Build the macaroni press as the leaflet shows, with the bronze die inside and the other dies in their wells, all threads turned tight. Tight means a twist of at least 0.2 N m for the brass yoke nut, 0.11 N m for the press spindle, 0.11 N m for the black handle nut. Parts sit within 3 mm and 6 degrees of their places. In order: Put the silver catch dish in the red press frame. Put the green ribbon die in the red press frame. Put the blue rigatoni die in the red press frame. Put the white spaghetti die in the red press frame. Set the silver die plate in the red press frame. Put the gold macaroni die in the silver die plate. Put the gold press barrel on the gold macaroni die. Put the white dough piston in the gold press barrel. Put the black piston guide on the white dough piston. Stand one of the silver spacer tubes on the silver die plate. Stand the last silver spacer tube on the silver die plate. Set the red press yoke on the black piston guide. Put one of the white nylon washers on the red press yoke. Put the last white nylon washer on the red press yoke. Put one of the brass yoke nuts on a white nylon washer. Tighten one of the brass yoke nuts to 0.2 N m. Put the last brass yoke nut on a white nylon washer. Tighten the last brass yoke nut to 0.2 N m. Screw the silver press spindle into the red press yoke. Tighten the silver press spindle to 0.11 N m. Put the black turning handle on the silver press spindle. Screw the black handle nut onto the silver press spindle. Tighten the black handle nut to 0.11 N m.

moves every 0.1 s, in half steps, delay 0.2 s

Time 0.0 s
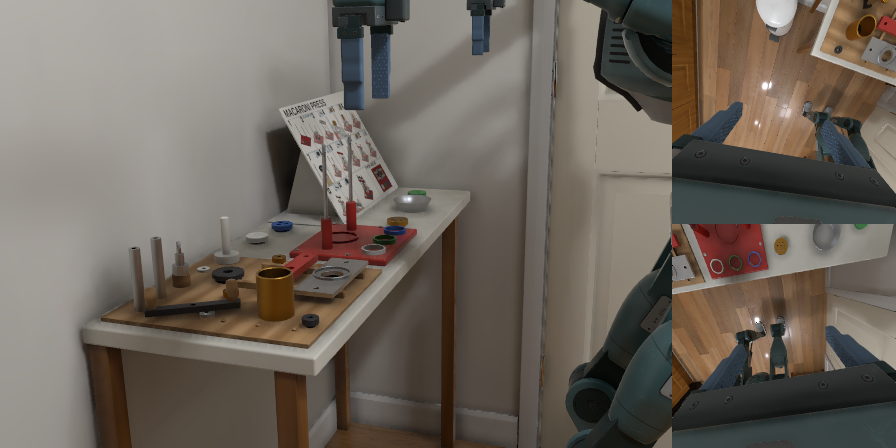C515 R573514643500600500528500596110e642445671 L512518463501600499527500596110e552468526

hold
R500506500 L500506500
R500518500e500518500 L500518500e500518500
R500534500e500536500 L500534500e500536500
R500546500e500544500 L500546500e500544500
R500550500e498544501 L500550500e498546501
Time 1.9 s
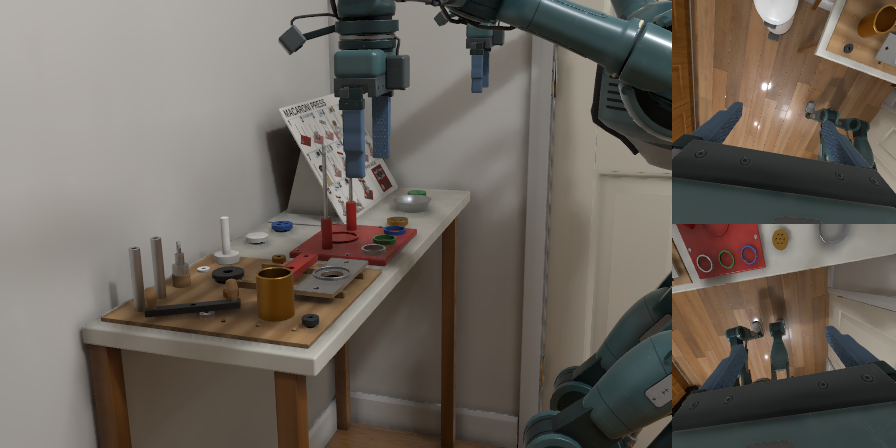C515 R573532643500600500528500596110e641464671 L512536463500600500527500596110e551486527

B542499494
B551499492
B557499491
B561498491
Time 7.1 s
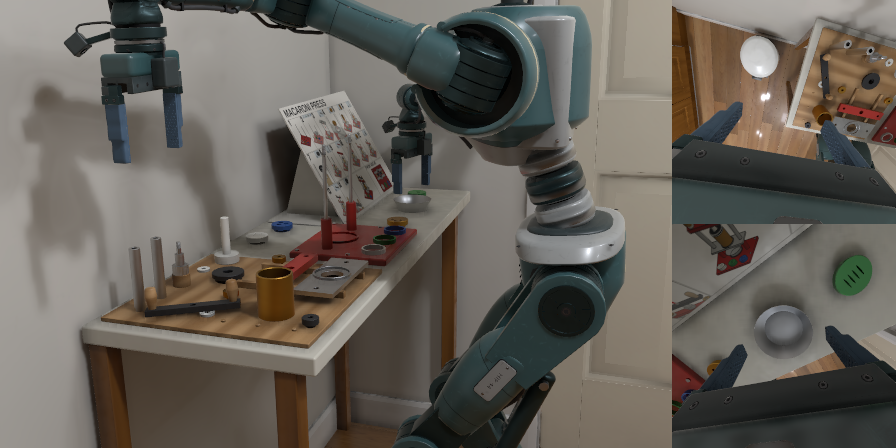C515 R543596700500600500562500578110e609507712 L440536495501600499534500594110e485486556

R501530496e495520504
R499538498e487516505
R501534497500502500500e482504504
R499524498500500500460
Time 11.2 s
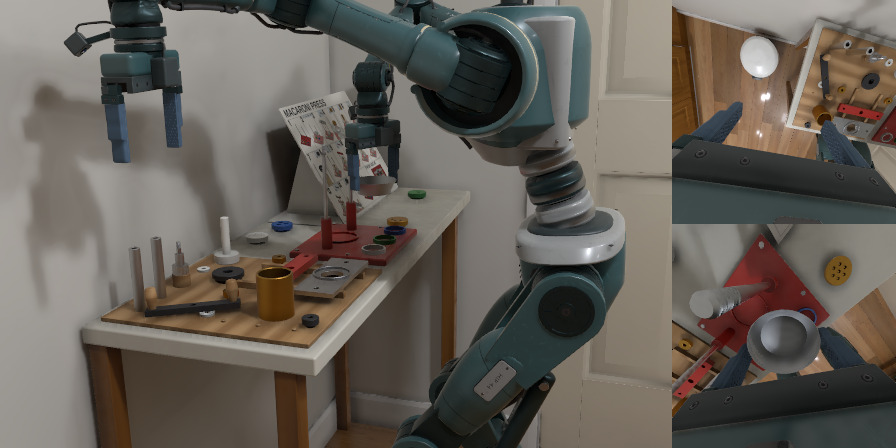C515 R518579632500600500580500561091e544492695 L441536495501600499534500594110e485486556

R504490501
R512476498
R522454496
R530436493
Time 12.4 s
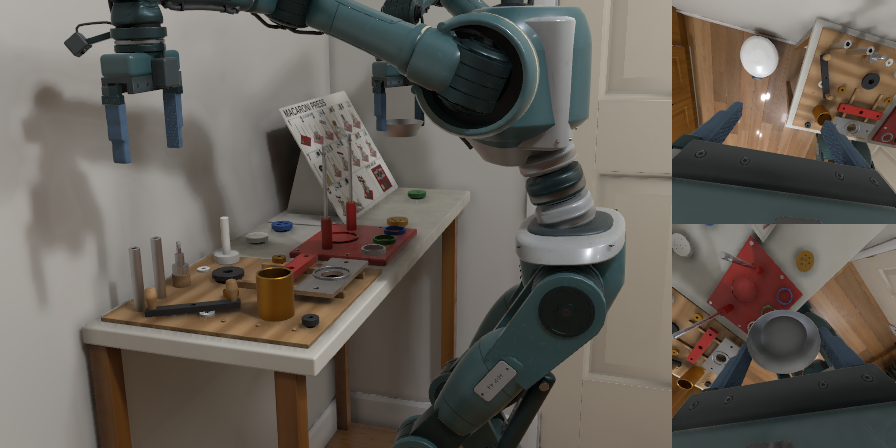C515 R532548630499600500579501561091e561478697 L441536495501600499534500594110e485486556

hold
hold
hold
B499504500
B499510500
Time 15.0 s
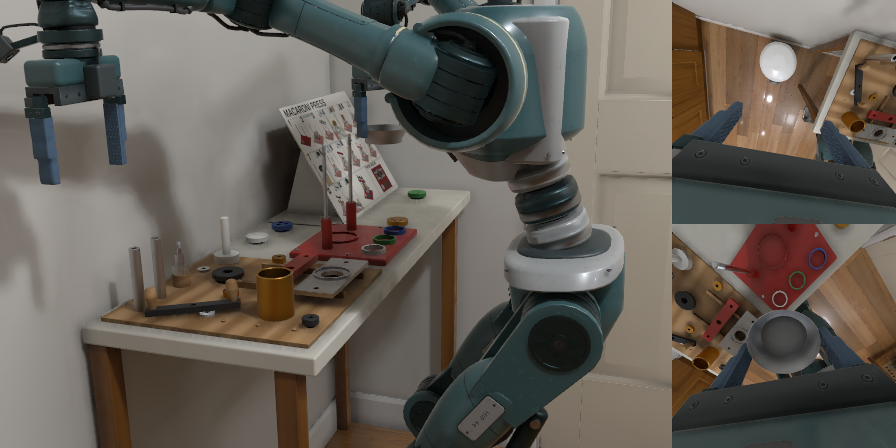C515 R521547600499600500580501560091e551478668 L429536465501600499534500594110e474486526

R479526570e545526530
R470534581e547526529
R464542582e537520520
R455554574502502499500e513518512
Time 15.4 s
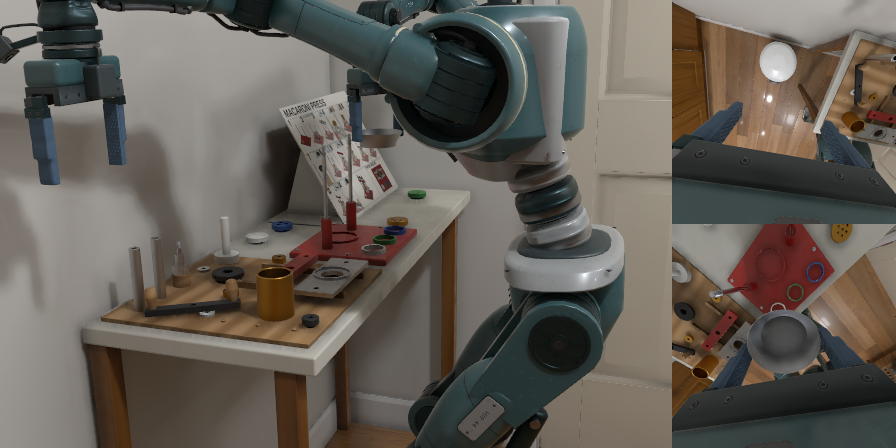C515 R518552612500600499580501560091e560484674 L429536465501600499534500594110e474486526

R448562562e490510502
R448576543501502502500e468510495
R451588524501504502500e448508487
R462596508e435508481
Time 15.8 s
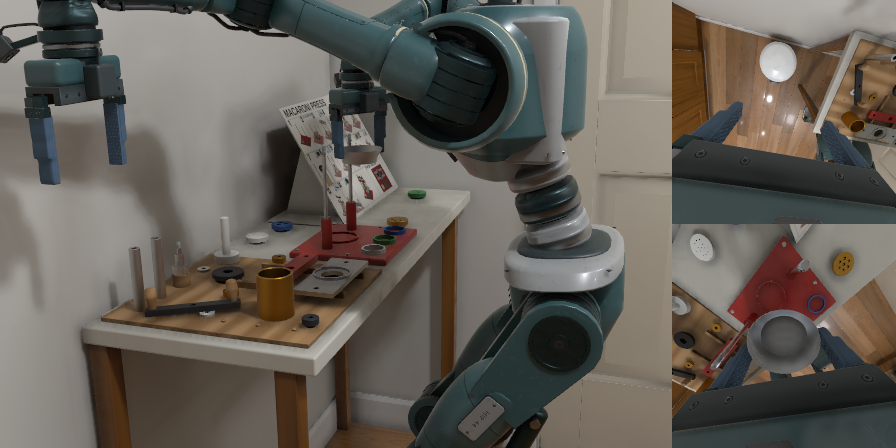C515 R508565627500600500580500560091e559487675 L429536465501600499534500594110e474486526

R474596499
R483592495501502502500
R490584495
R494560496
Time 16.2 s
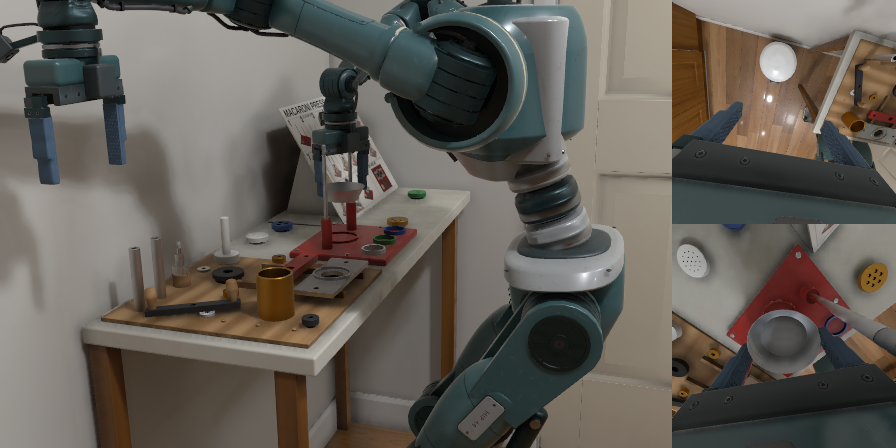C515 R501586629500600500581500558091e545492672 L429536465501600499534500594110e474486526

R499536498e480512492
R500516500e489500493
hold
hold
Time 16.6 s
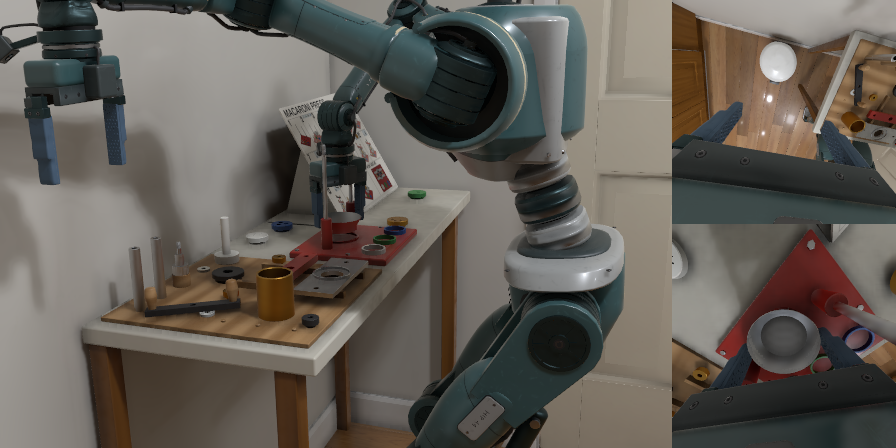C515 R500598629500600501582500558091e540495670 L429536465501600499534500594110e474486526

hold
hold
R500508500e494498496
R500516500e485496488
R498518501e482496485
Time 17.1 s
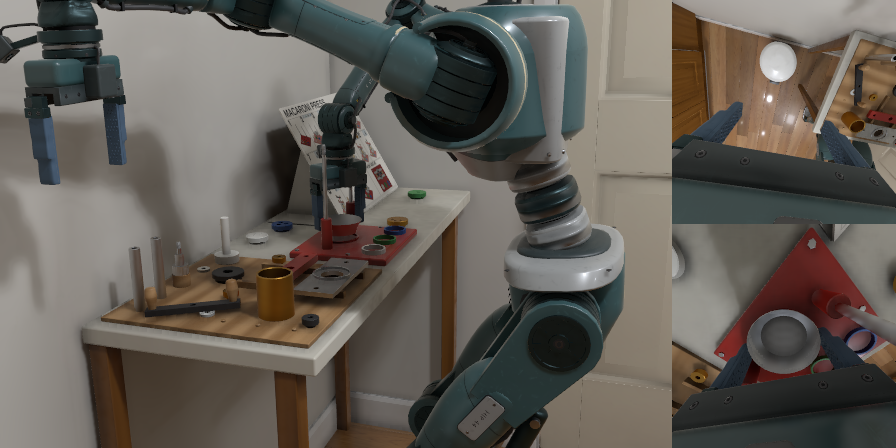C515 R500599629500600501582500558091e539495669 L429536465501600499534500594110e474486526

R498514501e484496487
R500508500
R502504499500502500500
hold
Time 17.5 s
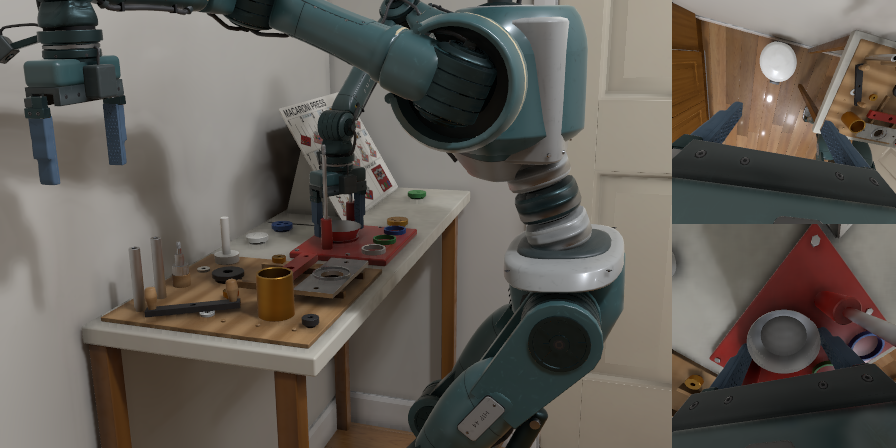C515 R499602629500600501582500558091e536494667 L429536465501600499534500594110e474486526

hold
R500504500499500498511
hold
hold
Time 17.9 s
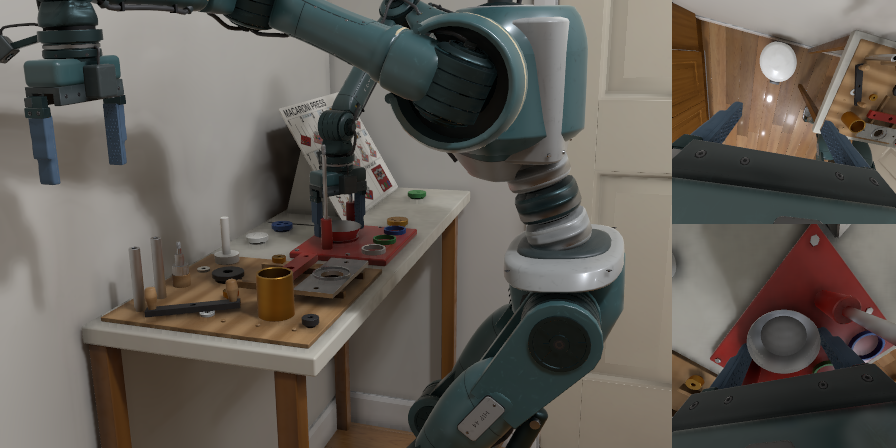C515 R499602629500600501582500557091e536494667 L429536465501600499534500594110e474486526

hold
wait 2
R502488499
R502476499
R506472500
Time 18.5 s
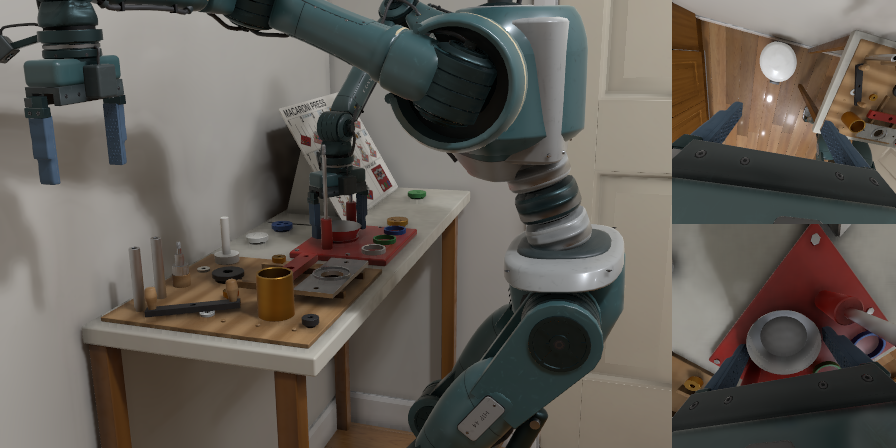C515 R499602629500600500582499557102e537494667 L429536465501600499534500594110e474486526

R518474502
R545476507
R570476510500502500466
R587478521500504500500
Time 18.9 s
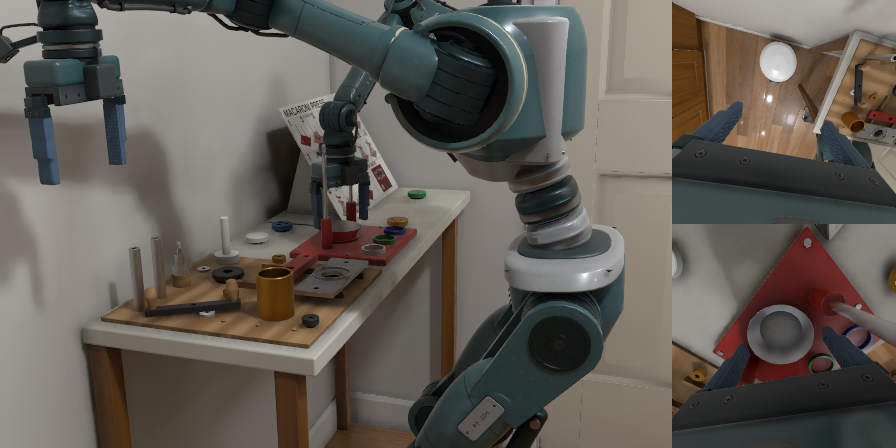C515 R503596629500600500582500557102e543490669 L429536465501600499534500594110e474486526

R595482531
R595486544502502499500
R588490555502504499500
R570494557
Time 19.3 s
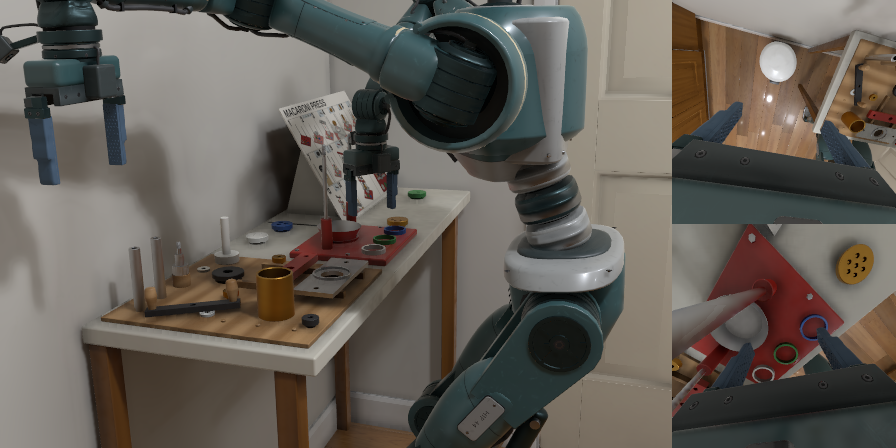C515 R522591635500600500583500556079e565488677 L429536465501600500534500594110e474486526

R552498555e612526508
R543500559501502497500e585502494
R539502571e561472482
R536502585502502499500e537452473
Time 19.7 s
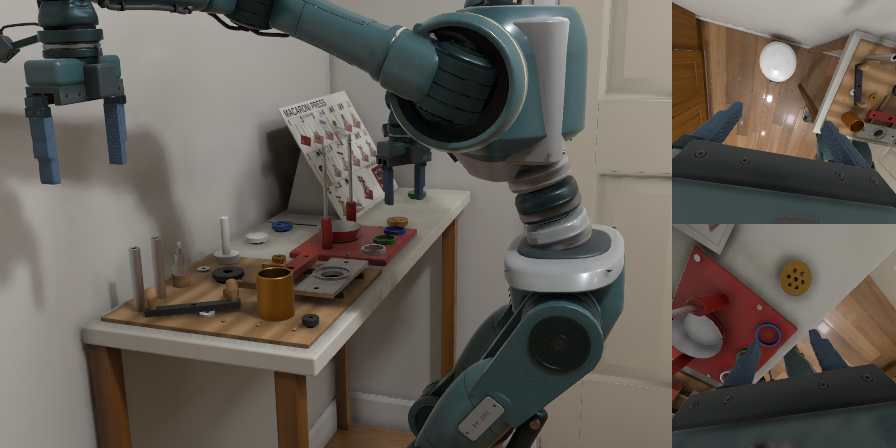C515 R537591646500600500584500554068e591492679 L429536465501600500534500594110e474486526

R529504596502504499500e525452476
R524504604
R519506608500504500500
R512506607
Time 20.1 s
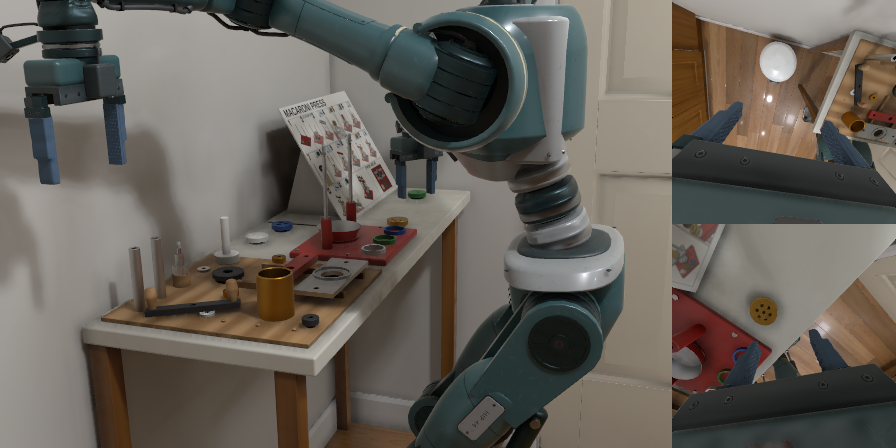C515 R544591665500600500585500552068e597483675 L429536465501600500534500594110e474486526

R510506607502502499500
R508506608501502497500
R504506607502504499500
R504506607
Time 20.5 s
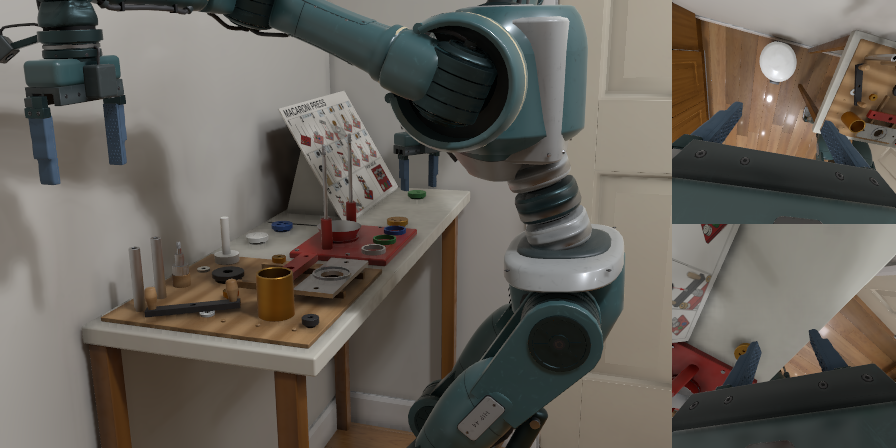C515 R547593689500600500586500550068e600488676 L429536465501600500534500594110e474486526

R505506607502502499500
R505510607
R507514600
R509518588502502499500
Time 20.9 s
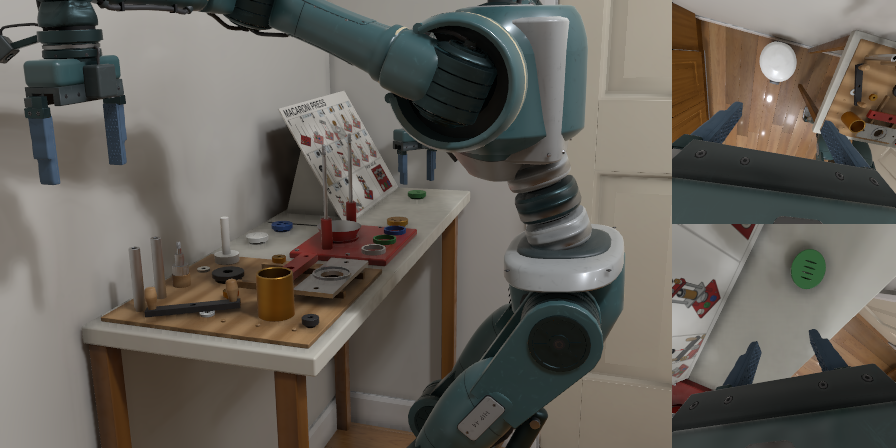C515 R548594713501600499587500549068e601501680 L429536465501600500534500594110e474486526

R508522563
R508524533
R504516516
hold
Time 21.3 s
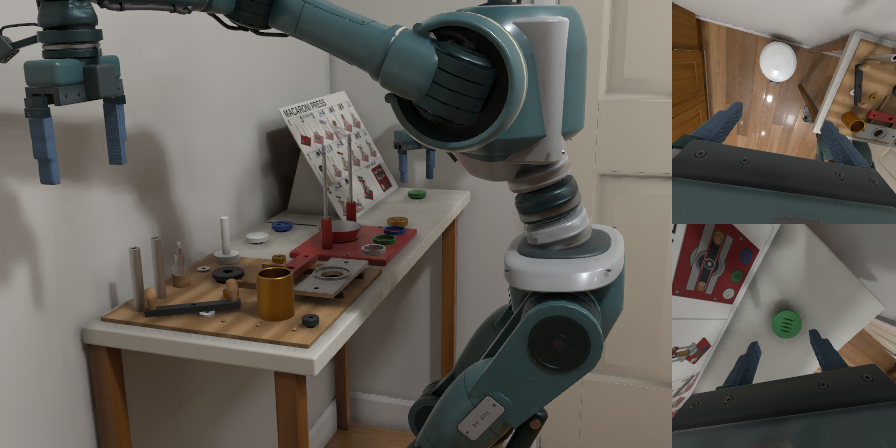C515 R550599729501600499588500548068e602521681 L429536465501600499534500594110e474486526

hold
hold
hold
R498506501
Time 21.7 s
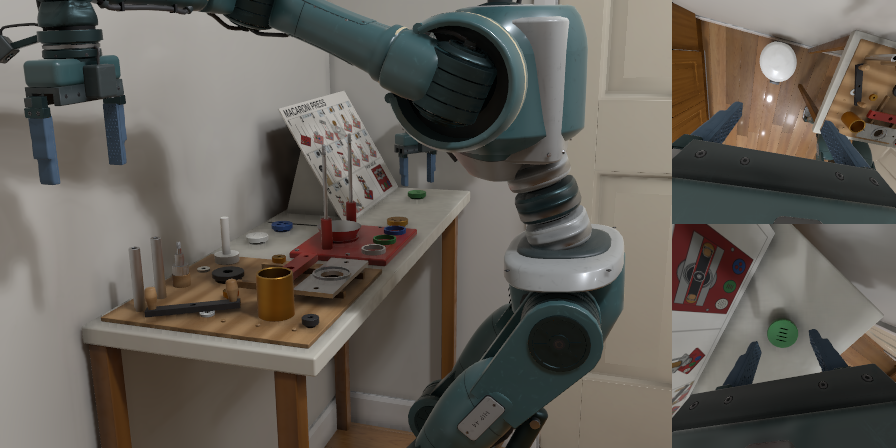C515 R550600730501600500588499548068e602522681 L429536465501600499534500594110e474486526

R498514501
R497524499
R498532501
R498528501
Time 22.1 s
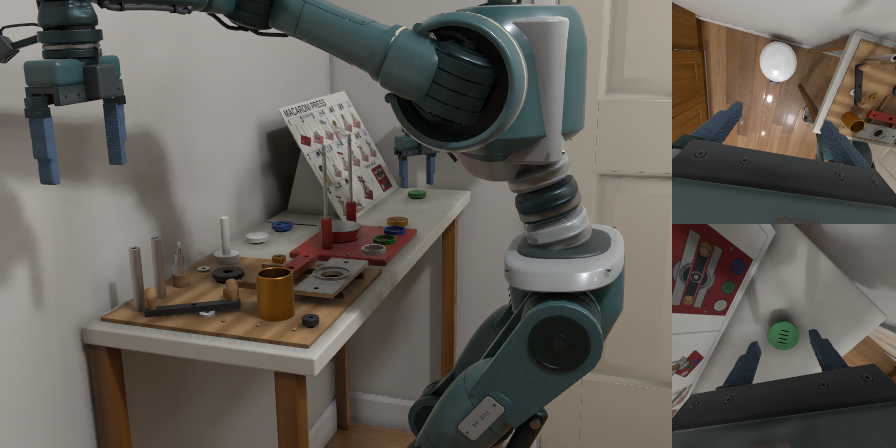C515 R550603730501600500588499548068e602526680 L429536465501600499534500594110e474486526

R498518501500502500460
R500508500500502500460
R500504500500500500460
R500502500500500500460
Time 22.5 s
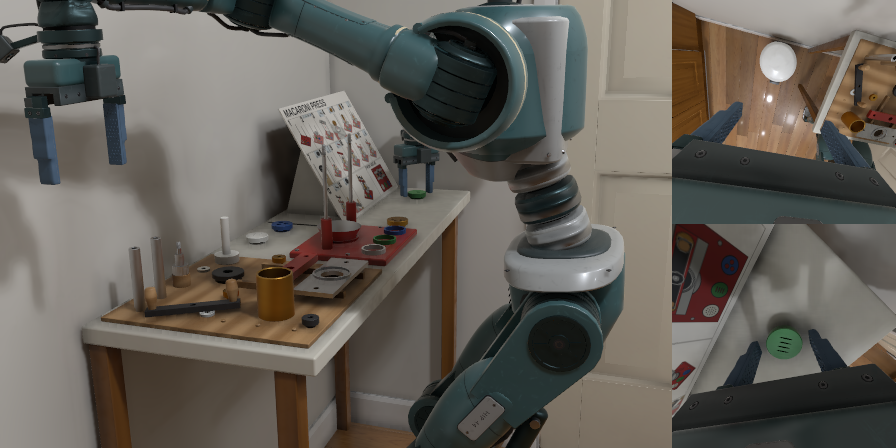C515 R549607730501600500588499547057e601531680 L429536465501600499534500594110e474486526

R500500500500500500460
R500500500500500500490
R500500500500500500490
R500500500500500500490
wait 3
R500490500
R499480496
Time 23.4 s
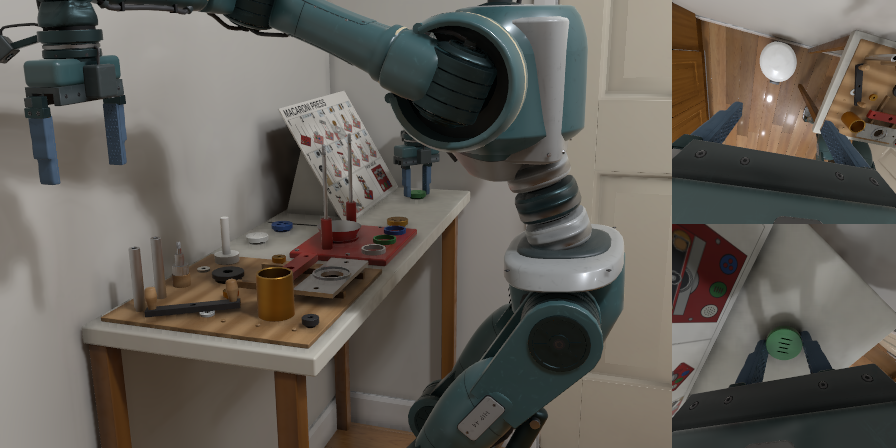C515 R549608730501600500588499547046e601531680 L429536465501600499534500594110e474486526

R494474479500498500500
R488472457
R481472430498496501500
R476474407
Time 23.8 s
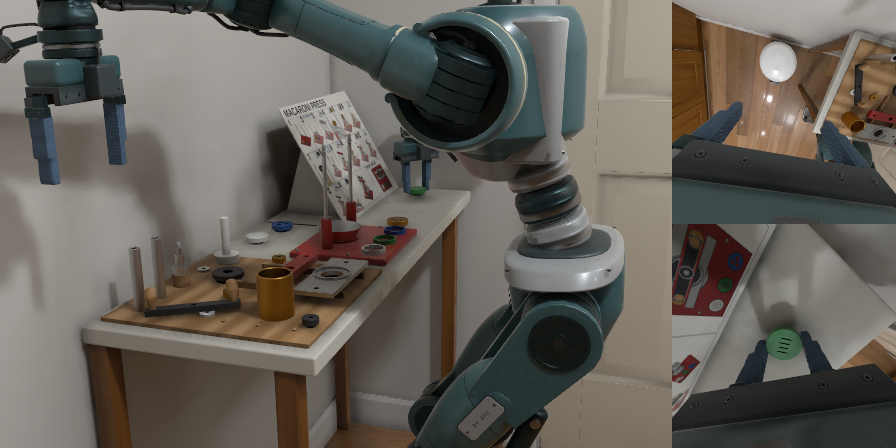C515 R548603727501600500588499548046e602520681 L429536465501600499534500594110e474486526

R476476396498498501500
R478480395
R476484396498498501500
R474486395500496500500e486460492
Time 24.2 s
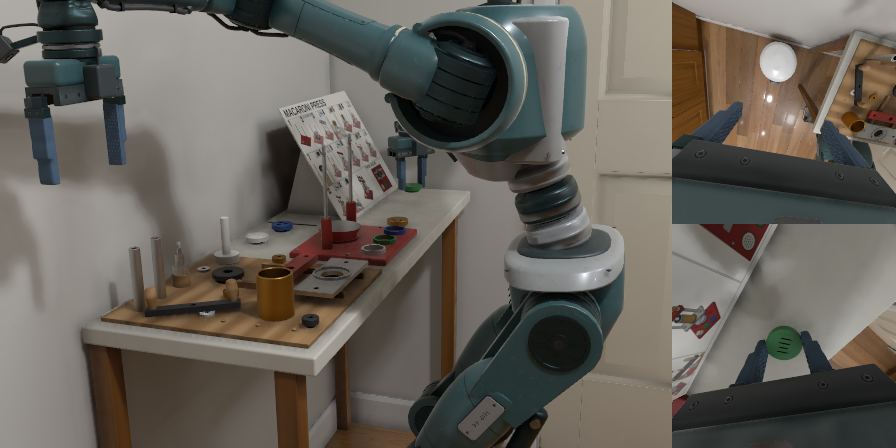C515 R543597707501600500587499550046e599498680 L429536465501600499534500594110e474486526

R474486395500496500500
R474488396498496501500
R474492395
R474494396498496501500
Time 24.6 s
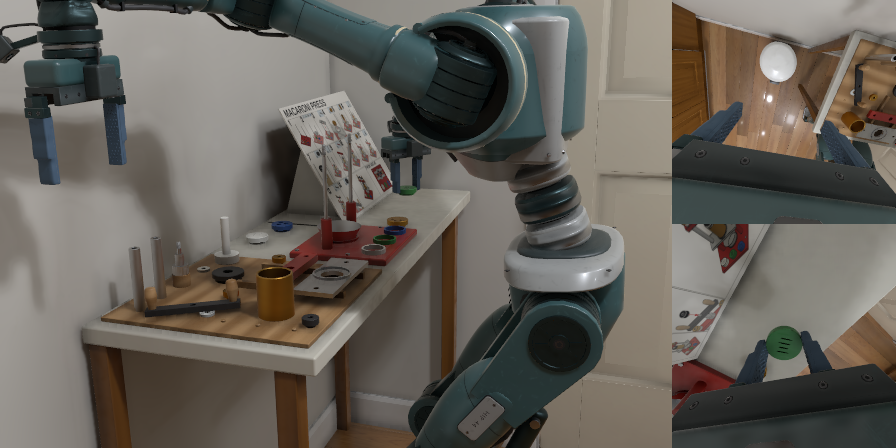C515 R538594683501600500586499552046e596492678 L429536465501600499534500594110e474486526

R474496395500496500500e468516512
R474498395e447508511
R474500396500498500500e423492505
R474502396498496501500e400480494
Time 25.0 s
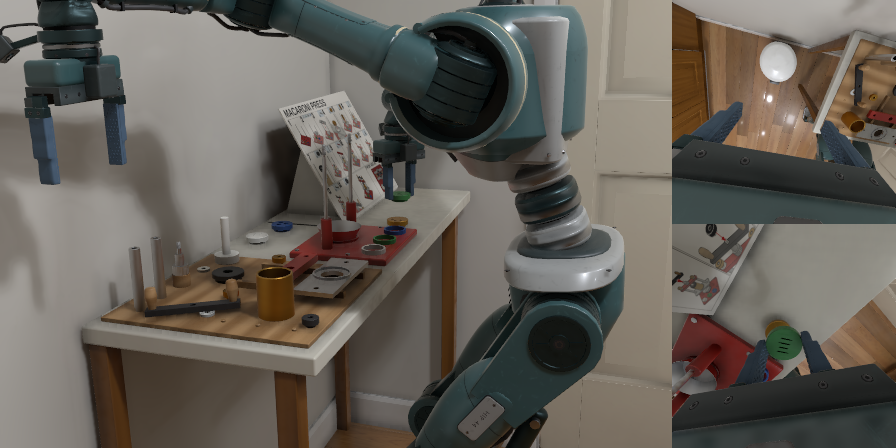C515 R532593660500600501584499554046e587494681 L429536465501600499534500594110e474486526

R474506395498496501500
R473510399
R475516403498498501500
R480520416498496501500
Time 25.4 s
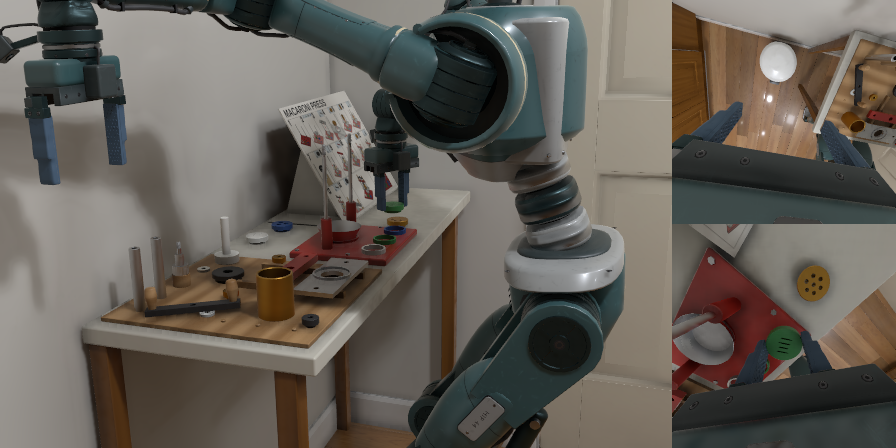C515 R526594637500600501583499556046e562490677 L429536465501600499534500594110e474486526

R485520444e431524481
R491518469e462526490
R494512489e483514495
Re498504501
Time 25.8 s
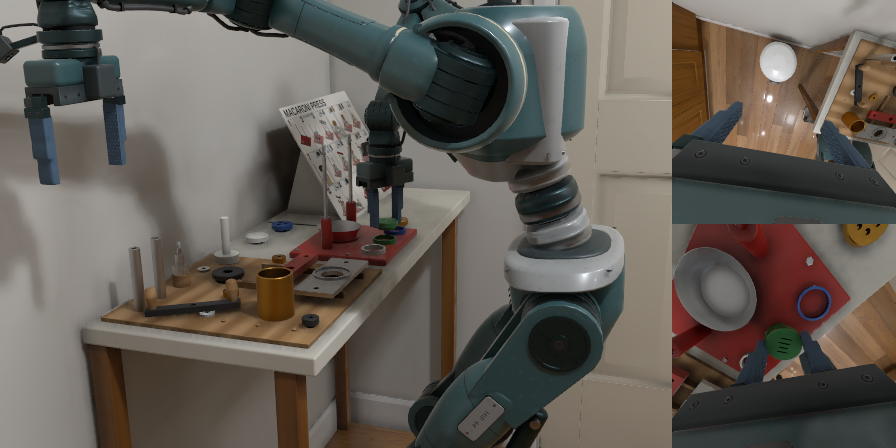C515 R522598621500600501582500557046e545494672 L429536465501600499534500594110e474486526

hold
hold
hold
hold
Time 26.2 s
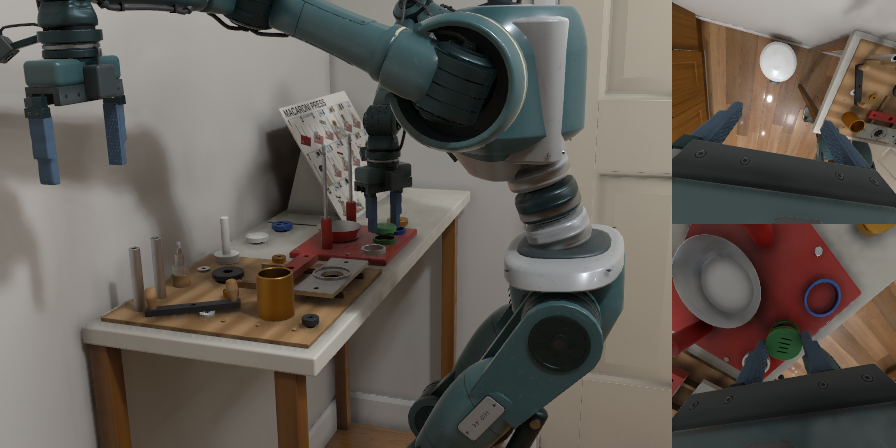C515 R522599621500600501582500557046e544495672 L429536465501600499534500594110e474486526

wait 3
R501508502
R501516502
R500518500e488508496
R500516500e484500491
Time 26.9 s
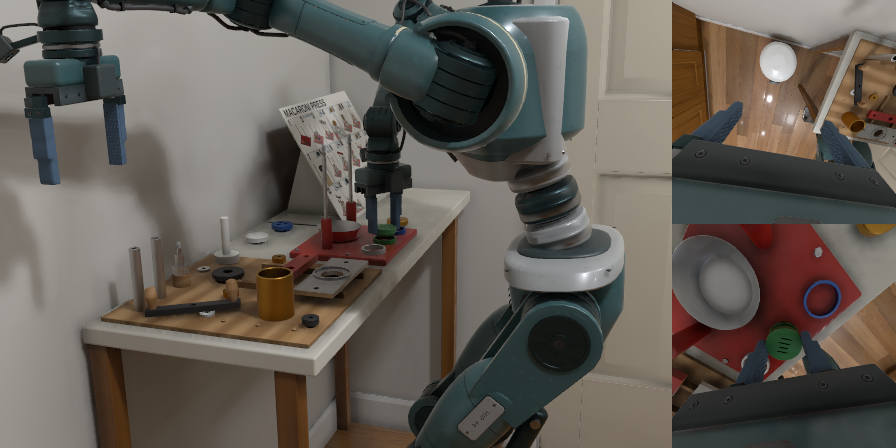C515 R522601621500600501582500557046e544496672 L429536465501600499534500594110e474486526

R500510500
hold
hold
R500502500500500500513
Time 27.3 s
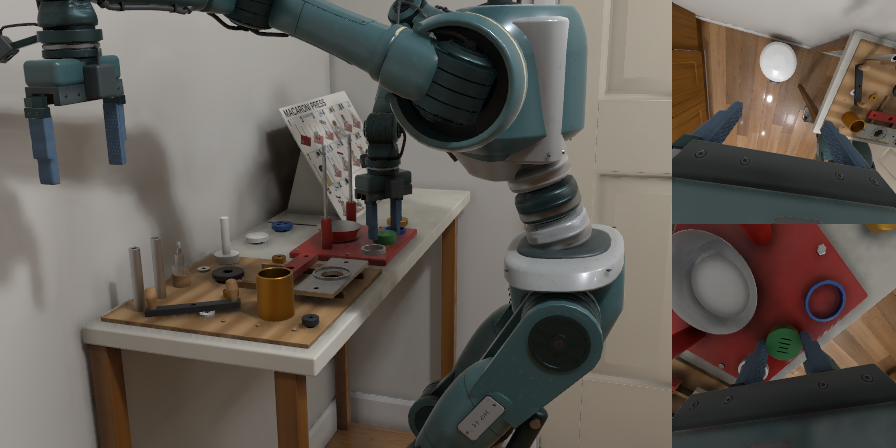C515 R522603621500600501582500557046e541496671 L429536465501600499534500594110e474486526

hold
hold
hold
hold
hold
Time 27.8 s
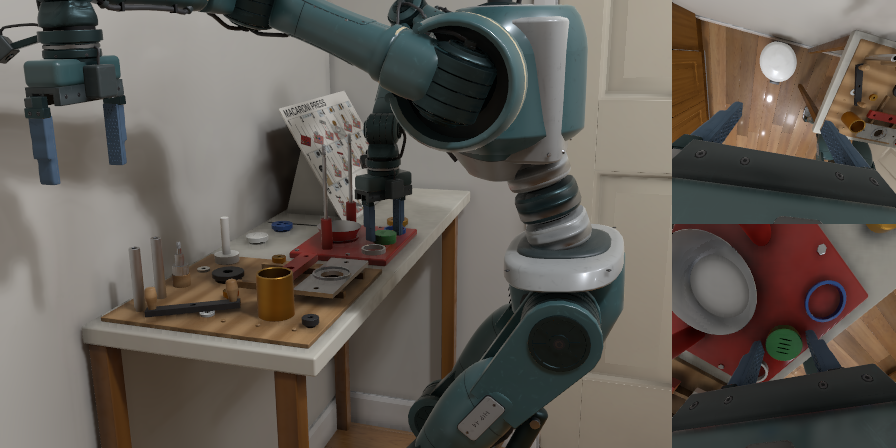C515 R522603621500600501582500557059e541496671 L429536465501600499534500594110e474486526

R500486500
R500468500
R501444508500502500500
R502422518500504500500
R506408528500506500500
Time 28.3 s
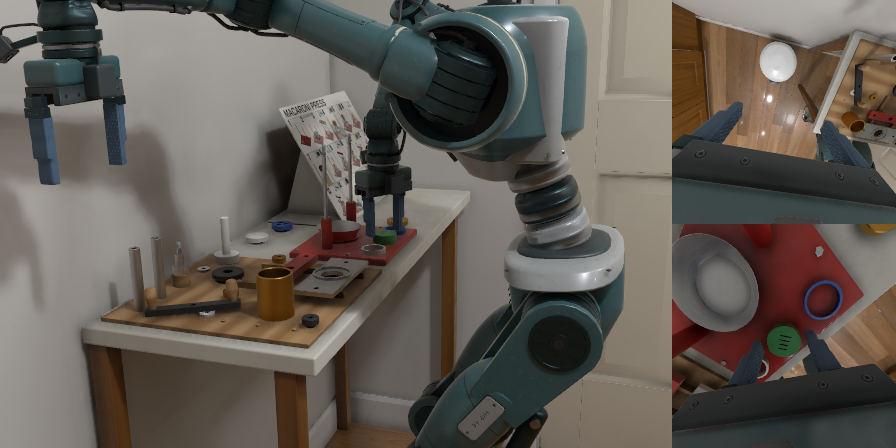C515 R522598621500600501582500557059e546491672 L429536465501600499534500594110e474486526

R508402533500506500509
R513402536500506500500e614478515
R518402536502508499500e614496515
R521410533501506497500
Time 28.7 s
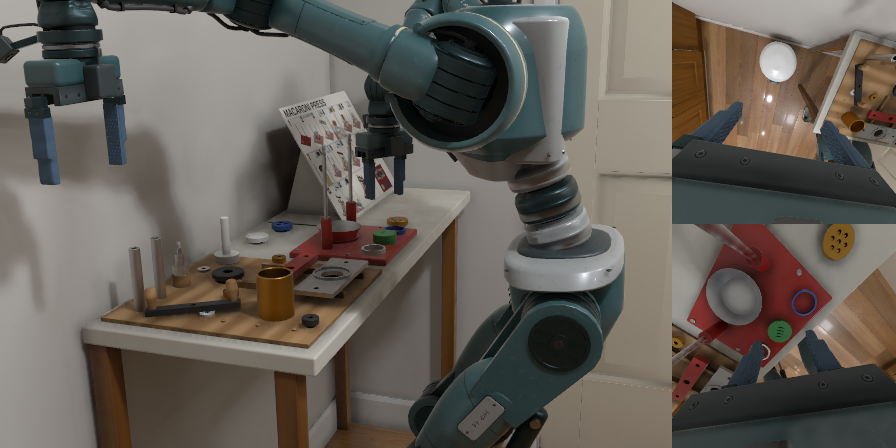C515 R523577627499600500584501554063e569481675 L429536465501600500534500594110e474486526

R520418531501504497500
R517440523500504500500
R512466515
R505484509501502497500
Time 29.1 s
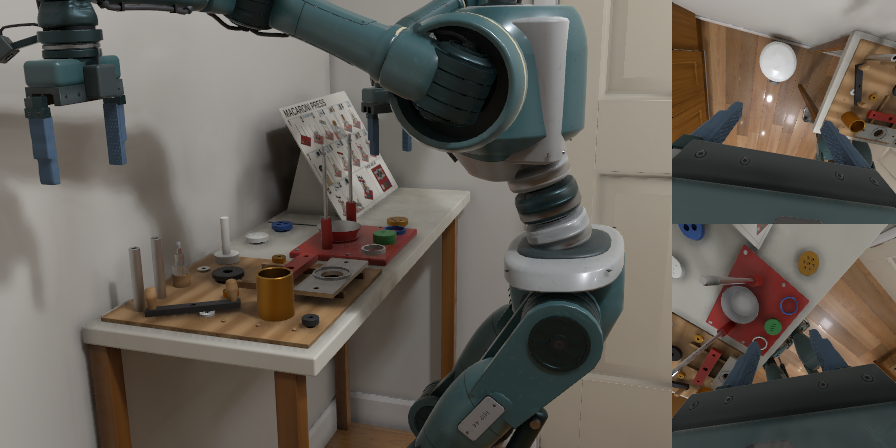C515 R528558634499600500587501550068e588485677 L429536465501600500534500594110e474486526

hold
hold
hold
hold
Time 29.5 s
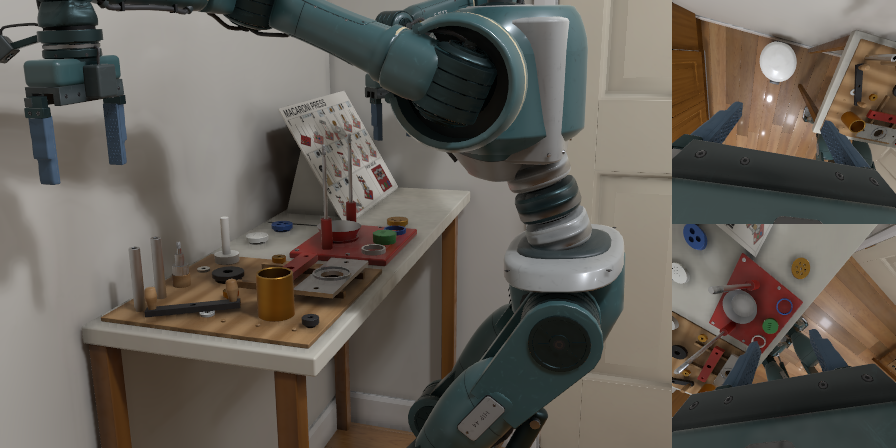C515 R529555635500600500587500549068e590485677 L429536465501600499534500594110e474486526

hold
R501500502500502500500
R501500504501504502500
R502500506499504503500
R503500508498506501500e513504500
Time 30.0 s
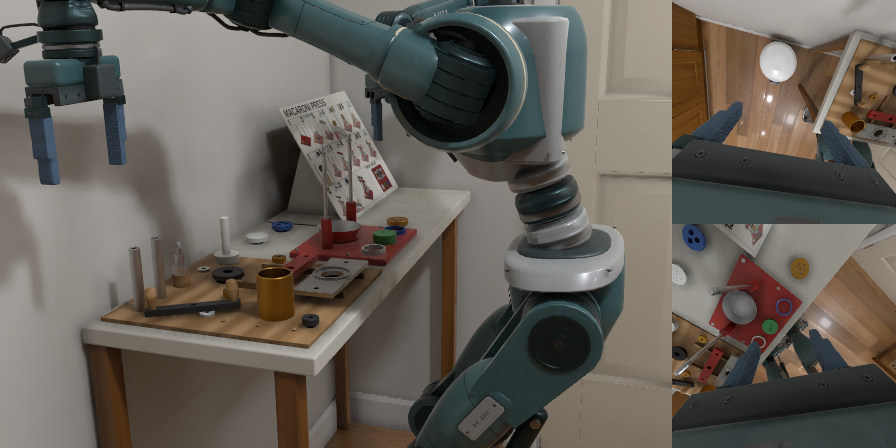C515 R529555636499600500588500548068e590486677 L429536465501600499534500594110e474486526

R502498510498508501500e514498497
R503498509499508503500e518504498
R504498511497510503500e523512500
R504498511497510503500e523510500
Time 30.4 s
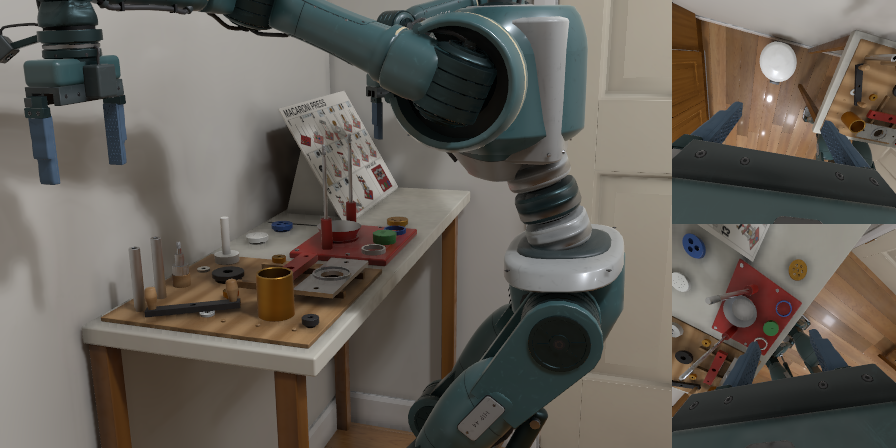C515 R530555638498600499590502543068e594487677 L429536465501600499534500594110e474486526

R506500511497512503500e523514500
R505500509495512504500e523516498
R503500509494512502500e523516500
R503502508492512503500e523518500
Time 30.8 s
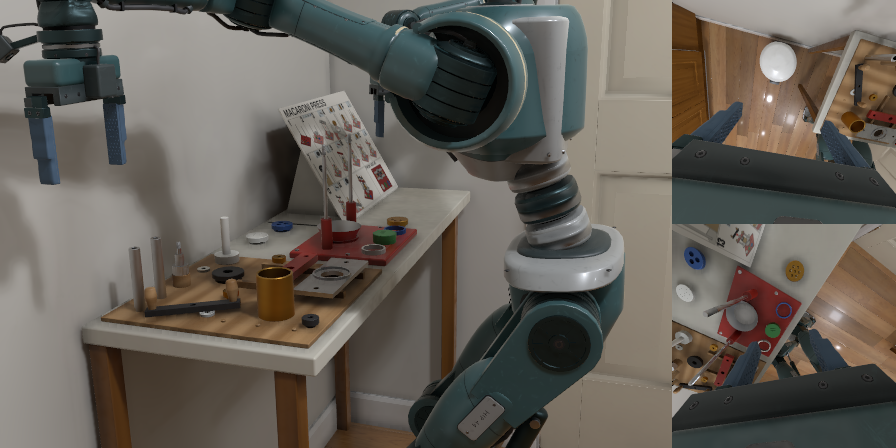C515 R531554640495600496594506535068e599491677 L429536465501600499534500594110e474486526

R504502505493512505500e526524501
R503502503491512505500
R502504499491510503500
R499506496491510503500e511528502
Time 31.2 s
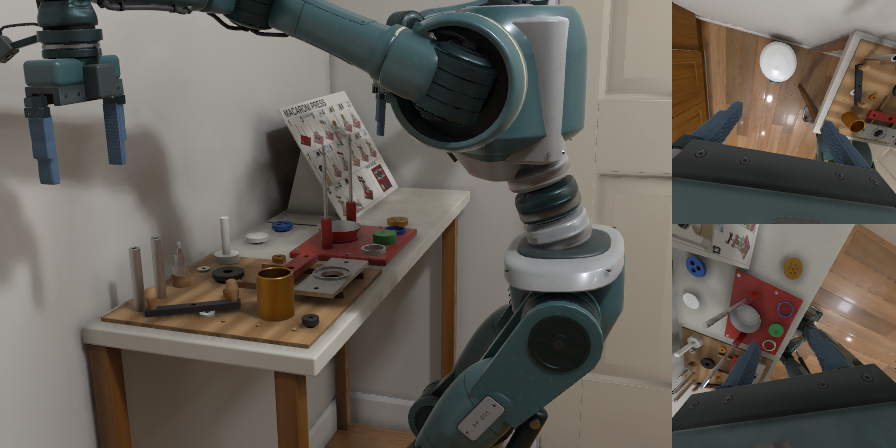C515 R531555641491599490596511525068e605497677 L429536465501600500534500594110e474486526

R498506494489510504500e513532501
R497506491489506504500e510538505
R493504488489504504500e502536506
R490504485488504502500e496534508
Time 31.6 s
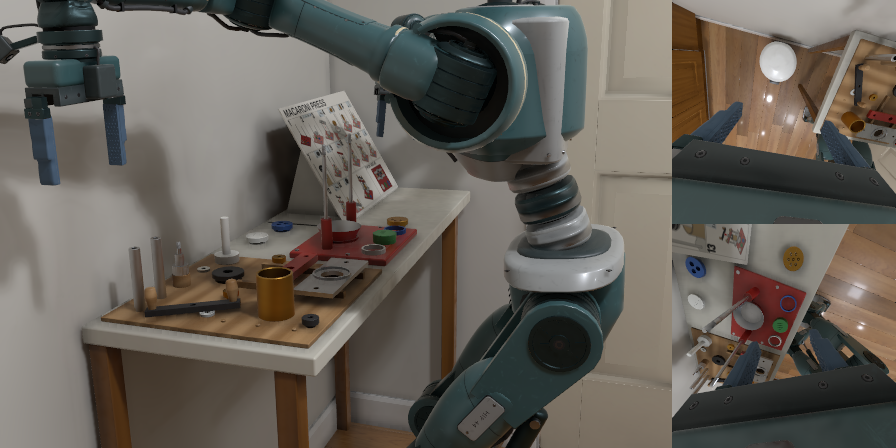C515 R531556640487598483597516518068e607504678 L429536465501600500534500594110e474486526

R489506481488502502500e493536509
R488506479490500502500e489532510
R487504477491498503500e485530510
R487502477492498501500
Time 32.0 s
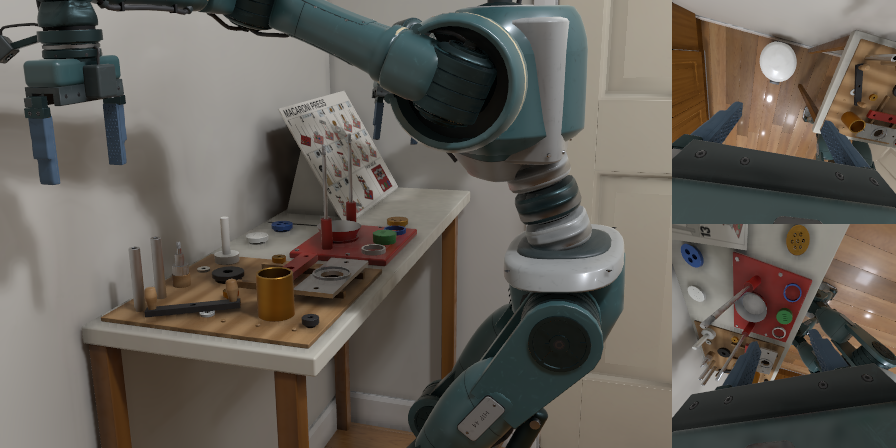C515 R528557636485596475597519515068e605511680 L429536465501600499534500594110e474486526

R487502475492496501500
R487502475494494500500e474520510
R487500475497492499500e469508507 Le500494500
R487500477499492498500e467500508 Le502498499
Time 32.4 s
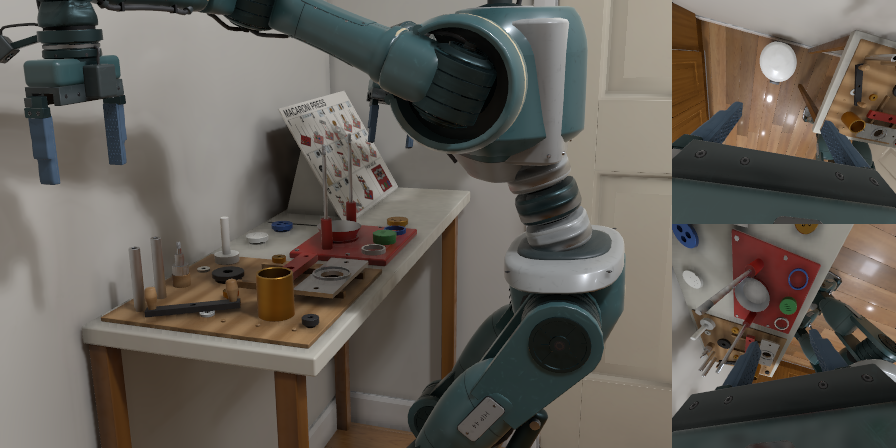C515 R526558630486594469596521517068e600517682 L429536465501600499534500594110e474485526

R487498477502490499500e461500510
R489498476503490497500e457492510 Le500502500
R491500482505492496500e462488508
R493500488506492498500e467486504 Le500498500
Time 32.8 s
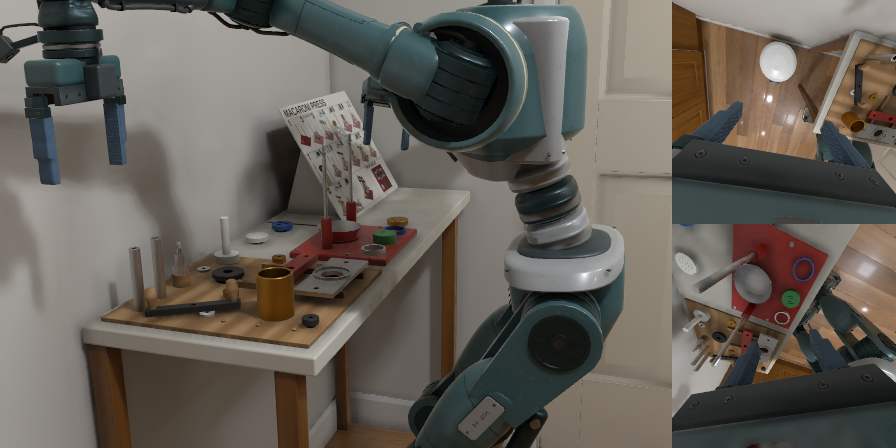C515 R523558625489594469595519524068e592517683 L429536465501600499534500594110e474485526

R497500491508494497500e471480502 Le502500499
R496500495509496497500e473480502
R497500497509494497500e475476501
R498500501511496496500e477472500
